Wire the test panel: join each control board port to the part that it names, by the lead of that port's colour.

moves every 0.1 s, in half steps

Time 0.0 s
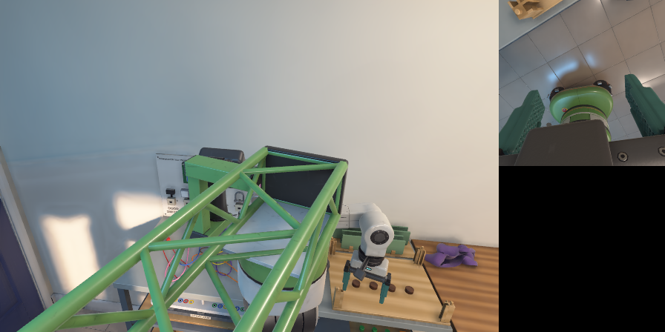C524 R585681420500600500589500454094e505630437

hold
R493502504504498498500
R482504510513492498500
R461508521527484495500
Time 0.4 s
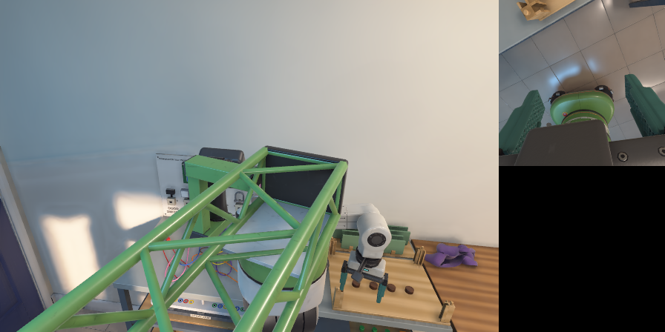C524 R582682422501600506591502458094e503629437

R439514536541478492500
R423516543551472490500
R418518546555470489500e429490485
R418518549555468489500e436494483
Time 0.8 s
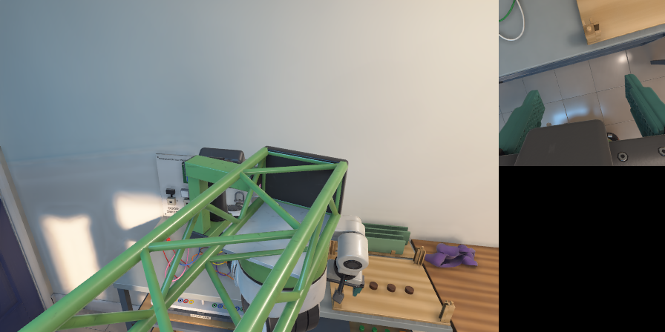C524 R566686431504590543598506479094e488628434

R418518549555468489500e446502482
R425516545553470490500
R430514539549474492500
R444512530539478493500
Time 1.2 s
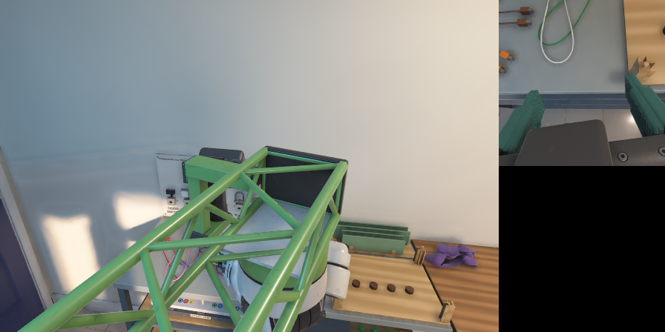C524 R551689440498569573600502501094e478630430

R461508521527486495500
R481504512513492498500
hold
hold
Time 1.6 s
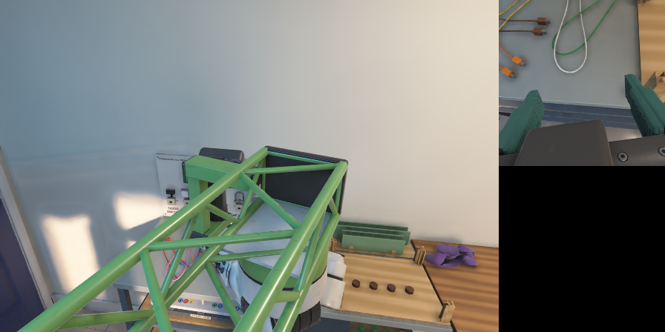C524 R547690442495562578600500506094e476632429

R500500500
B501501502
B505504506
B511508512
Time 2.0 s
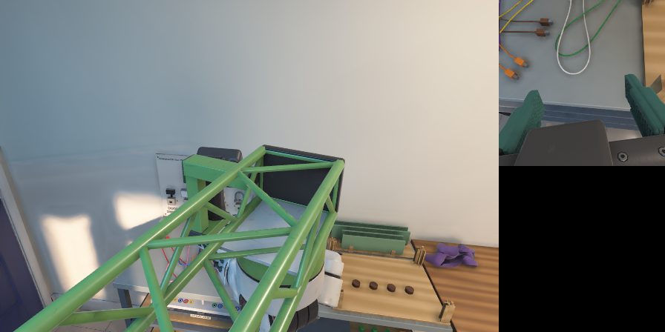C524 R545690445494562578600500508094e475632430

B516512518
B520515523
R500500500501500499500 B524519528
R500500500 B528522533
